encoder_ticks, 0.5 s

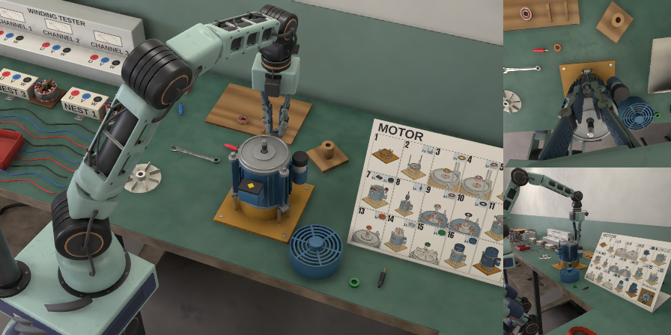R joints 44 27 36 89 -16 69 -24, 514 -157 204, 0 0 -100, 32 -95 0, 16. Torso joints 295. Camera -557 -752 1358, 58 36 -73, 51 -86 -2
2552,2354,2456,3064,1864,2837,1775,16,295

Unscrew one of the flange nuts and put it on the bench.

2446,2326,2304,3066,1939,2823,2490,16,295
